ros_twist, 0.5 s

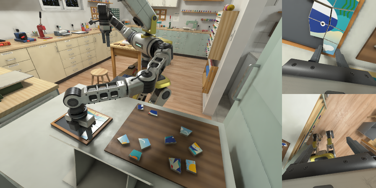R 298 -167 296, 0 0 -100, 0 -100 0, 110. L 567 382 26, 0 0 -100, -67 74 0, 43. Base. Camera 533 826 510, -40 -73 -55, -89 46 4

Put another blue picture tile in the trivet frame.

right_twist: {linear: {x: 0.000, y: 0.000, z: 0.000}, angular: {x: 0.00, y: 0.00, z: 0.00}}
right_gripper: {position: 0.110}
left_twist: {linear: {x: -0.028, y: 0.012, z: 0.057}, angular: {x: 0.00, y: 0.01, z: 0.04}}
left_gripper: {position: 0.043}
cmd_vel: {linear: {x: 0.000, y: 0.000}, angular: {z: 0.000}}
